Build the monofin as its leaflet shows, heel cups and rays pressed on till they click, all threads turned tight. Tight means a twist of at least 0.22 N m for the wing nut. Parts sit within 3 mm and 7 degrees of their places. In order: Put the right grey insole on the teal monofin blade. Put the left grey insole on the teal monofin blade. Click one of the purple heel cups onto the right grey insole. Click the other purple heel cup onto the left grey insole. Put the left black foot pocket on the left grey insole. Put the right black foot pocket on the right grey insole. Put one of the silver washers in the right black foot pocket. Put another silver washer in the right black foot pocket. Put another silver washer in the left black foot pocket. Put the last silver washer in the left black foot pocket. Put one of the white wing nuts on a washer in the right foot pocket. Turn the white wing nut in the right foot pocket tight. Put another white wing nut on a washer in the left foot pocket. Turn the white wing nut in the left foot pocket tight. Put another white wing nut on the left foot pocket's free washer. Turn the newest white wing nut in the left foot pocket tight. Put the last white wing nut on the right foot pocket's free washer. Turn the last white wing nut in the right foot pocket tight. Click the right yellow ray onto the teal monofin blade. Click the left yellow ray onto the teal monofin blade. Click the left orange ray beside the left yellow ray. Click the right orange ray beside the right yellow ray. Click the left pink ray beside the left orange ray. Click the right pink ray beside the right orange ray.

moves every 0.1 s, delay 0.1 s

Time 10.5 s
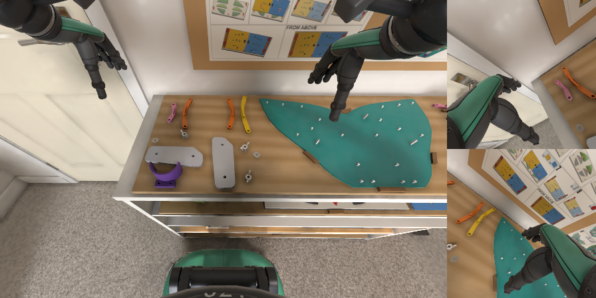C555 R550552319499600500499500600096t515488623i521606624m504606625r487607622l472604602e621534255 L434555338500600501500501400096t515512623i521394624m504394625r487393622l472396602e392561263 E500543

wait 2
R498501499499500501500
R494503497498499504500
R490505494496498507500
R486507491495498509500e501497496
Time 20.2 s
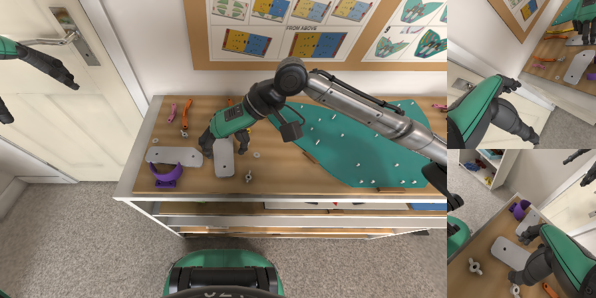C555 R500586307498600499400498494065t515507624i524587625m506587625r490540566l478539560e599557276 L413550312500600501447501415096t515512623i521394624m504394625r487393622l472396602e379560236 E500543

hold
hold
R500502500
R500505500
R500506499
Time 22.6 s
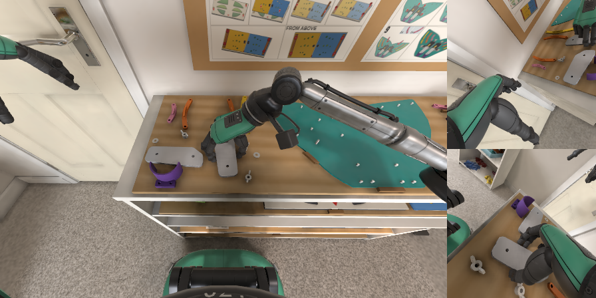C555 R500590307498600500400498494052t515511624i524577625m506579625r490540566l478539560e599558275 L413550312500600501447501415096t515512623i521394624m504394625r487393622l472396602e379560236 E500543

Rt500501500i500495500m501500500
Rt500503500i500499500m500499499
Rt500509500i500498500m500496499r500500498l501500498
R500500500t501516498i499495499m500493498r500500497
Rt501517498i499494499l501501497
Rt501517498i499493499m500492499r500500497l501501497
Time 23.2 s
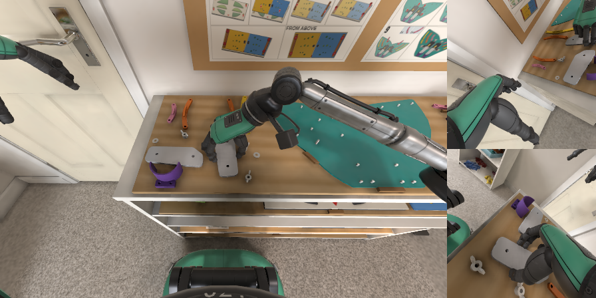C555 R500590307498600500400498494049t515512624i524576625m506577625r490540564l479539558e599558275 L413550312500600501447501415096t515512623i521394624m504394625r487393622l472396602e379560236 E500543

Ri499492499r500500497
Rl500500498
Rr500500497l500500498
hold
R500496500i500493499m500492498r500501497l500501498
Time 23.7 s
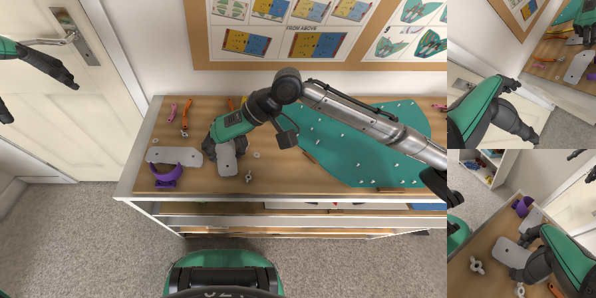C555 R500590307498600500400498494049t515512624i523575625m506577626r490540560l479540554e599558275 L413550312500600501447501415096t515512623i521394624m504394625r487393622l472396602e379560236 E500543

R500491500
R505482500
R513474500501501500500r500501498l500501498
R529474500
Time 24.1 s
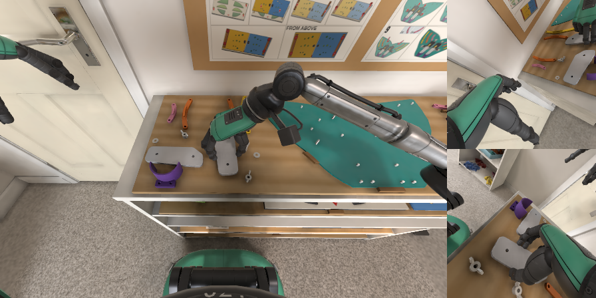C555 R501585307498600500400498494049t515512624i524575625m507577626r490541558l478541553e601556275 L413550312500600501447501415096t515512623i521394624m504394625r487393622l472396602e379560236 E500543

R544481500
R554490501499500500500r500501499
R558496501499501500500
R559499500
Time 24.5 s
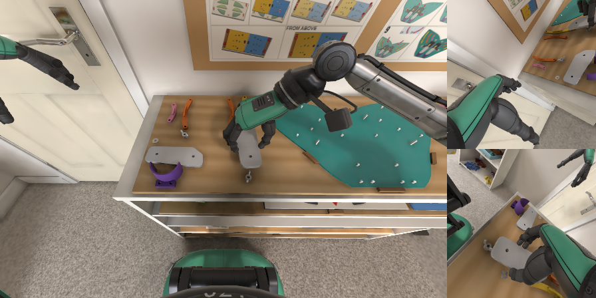C555 R519579307497600501400497495049t515512624i524575625m507577626r490542556l478542551e613551263 L413550312500600501447501415096t515512623i521394624m504394625r487393622l472396602e379560236 E500543

R559501500
R558501500
R558500501499501499500e520477464
R558500501
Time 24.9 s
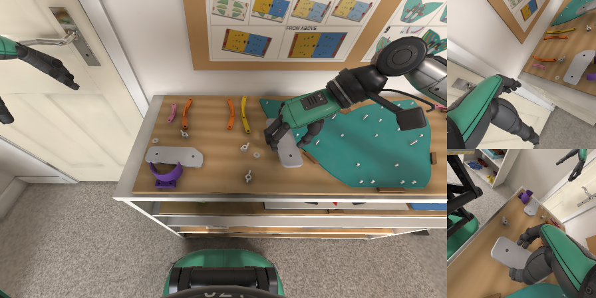C555 R543579307497600501400497496049t515512624i524575625m507577626r490542556l478542551e623543248 L413550312500600501447501415096t515512623i521394624m504394625r487393622l472396602e379560236 E500543

R559500501
R558501500500501500500
R558499500
R558500500
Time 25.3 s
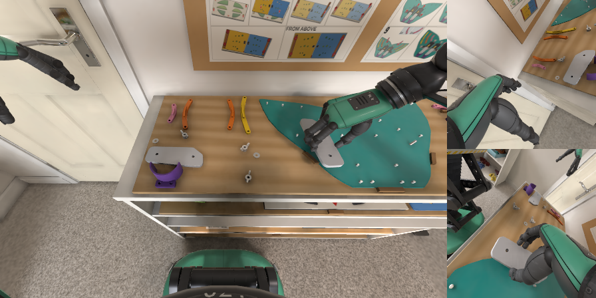C555 R567579308497600501400497498049t515512624i524575625m507577626r490542556l478542551e628535236 L413550312500600501447501415096t515512623i521394624m504394625r487393622l472396602e379560236 E500543

R558500501499501499500
R557500501
R557500501
R555504500
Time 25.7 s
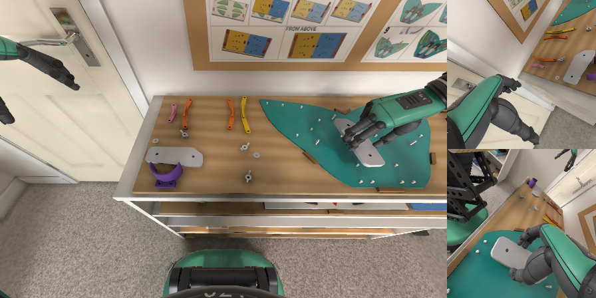C555 R590579309497600500400497499049t515512624i524575625m507577626r490542556l478542551e628530231 L413550312500600501447501415096t515512623i521394624m504394625r487393622l472396602e379560236 E500543

R551508500500501500500
R539513500
R525518500
R512516500
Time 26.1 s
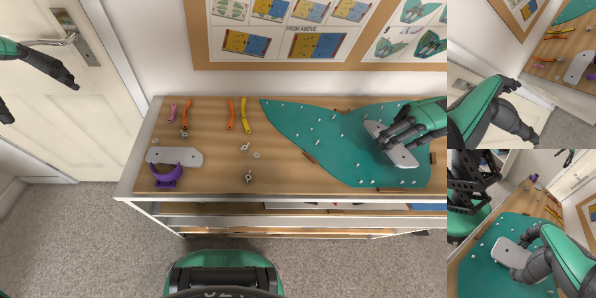C555 R609583309497600501400497500049t515512624i524575625m507577626r490542556l478542551e628531231 L413550312500600501447501415096t515512623i521394624m504394625r487393622l472396602e379560236 E500543

R504508500
R500501500500500499500
hold
hold
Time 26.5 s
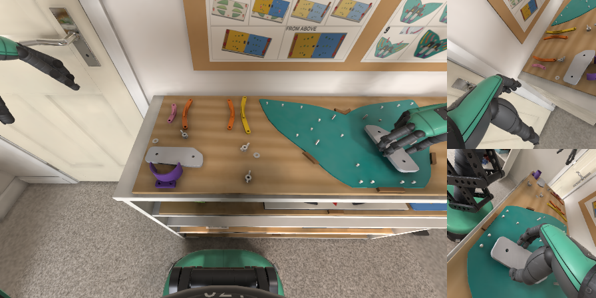C555 R611586309497600500400497500049t515512624i524575625m507577626r490542556l478542551e628531231 L413550312500600501447501415096t515512623i521394624m504394625r487393622l472396602e379560236 E500543

R500500500
hold
R500501500502503500500
R499502499503505500500
R499503499503504500500
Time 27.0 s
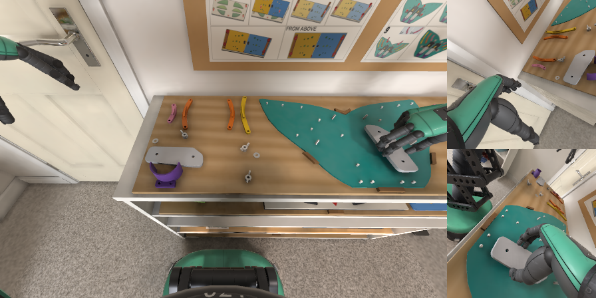C555 R611587309498600502400498503049t515512624i524575625m507577626r490542556l478542551e629530229 L413550312500600501447501415096t515512623i521394624m504394625r487393622l472396602e379560236 E500543

R499504499
R500505500
R501505500
R501506500
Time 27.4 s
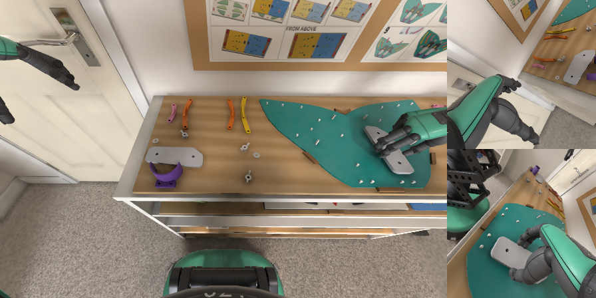C555 R610589309497600504400497504049t515512624i524575625m507577626r490542556l478542551e629529229 L413550312500600501447501415096t515512623i521394624m504394625r487393622l472396602e379560236 E500543

R500506500
R500505500
hold
hold
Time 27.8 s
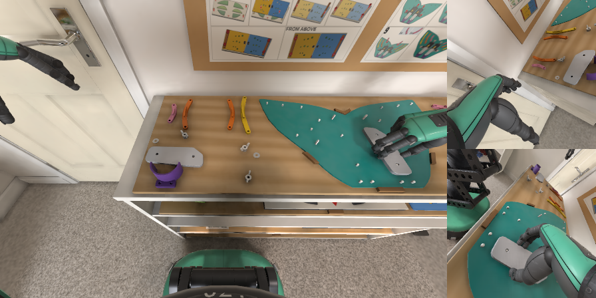C554 R611590309498600504400498505049t515512624i524575625m507577626r490542556l478542551e629529229 L413550312500600501447501415096t515512623i521394624m504394625r487393622l472396602e379560236 E500543

R500500500
hold
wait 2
Rt501515498m499492498
Rt501507499i499497499m500496499
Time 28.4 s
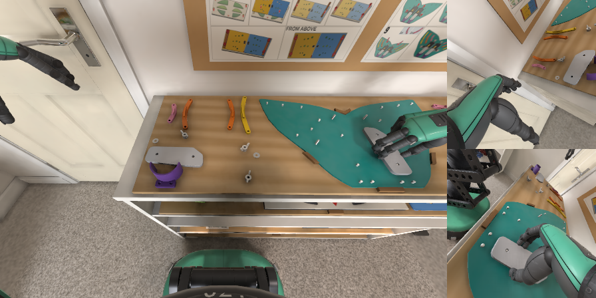C555 R611590309498600504400497504051t515511624i524576625m507577626r490542556l478542551e629529229 L413550312500600501447501415096t515512623i521394624m504394625r488393622l472396602e379560236 E500543

Rt500499500i500501500m501500500
Rm500501500
Rt500499500i500502500m500502500
Rt500498500i500502500m500502500
Rt500497500i500504500m500504500
Rt500495500i500507500m500506500r500498503l500499501
Rt500495500r500498506l501498505
Rt500496500r500498506l500499504
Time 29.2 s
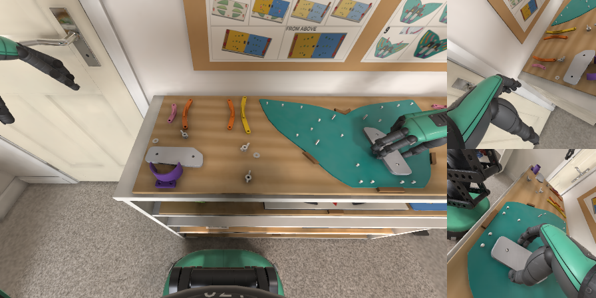C555 R611590309498600504400497504060t515507624i524582625m507583626r490541557l478541551e629529229 L413550312500600501447501415096t515512623i521394624m504394625r487393622l472396602e379560236 E500543

R501500500r500500503l500499503
R500497500m499500500r500500502l501498503
R500491500r500500502l501498503
R498481502t500502500
